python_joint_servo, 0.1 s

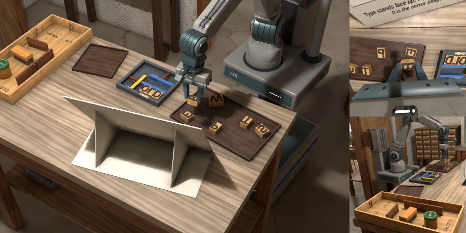R joints -14 20 -16 97 6 64 -16, 554 16 99, 0 1 -100, 21 -98 -1, 37. Torso joints 371. Camera 1511 743 1224, -54 -45 -71, -63 77 -2
arm.servo_j([-0.242, 0.357, -0.271, 1.689, 0.111, 1.110, -0.271])
arm.gripper.move(0.037)
torso.move(0.371)

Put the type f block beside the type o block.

arm.servo_j([-0.190, 0.382, -0.375, 1.669, 0.158, 1.117, 0.007])
arm.gripper.move(0.027)
